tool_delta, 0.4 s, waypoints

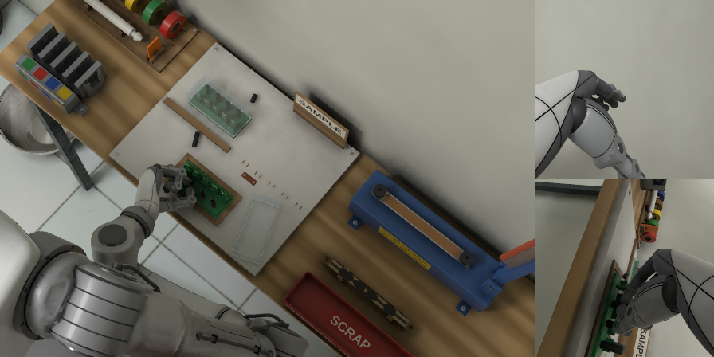R -129 1638 529, 80 54 26, -31 -1 95, 0, tips 18 42 123, 19 61 124, 7 48 67, -11 46 60. L -309 967 662, 96 28 -7, -17 33 -93, 104, tips 9 10 133, 25 -112 135, 7 -113 135, -11 -113 131. Camera 1665, 1 95 32, 100 -1 0

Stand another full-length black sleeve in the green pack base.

R498499496500500499500t499497500i499504500m500500500r500499501 L501500500500500500500
